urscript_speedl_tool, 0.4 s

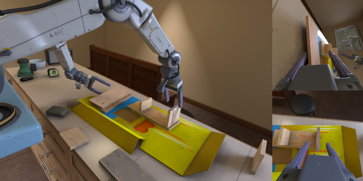R 205 343 679, 29 91 30, 71 1 -70, 60. L -155 428 950, 93 36 -12, 33 -92 -20, 77. Camera 494, 3 40 92, 100 -8 0

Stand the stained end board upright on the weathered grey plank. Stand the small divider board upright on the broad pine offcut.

speedl(in_tool([0.001, 0.001, 0.001, 0.00, 0.00, 0.00]), a=5) # right
rq_move(64) # right
speedl(in_tool([0.005, 0.002, -0.014, 0.00, 0.00, 0.00]), a=5) # left
rq_move(9) # left
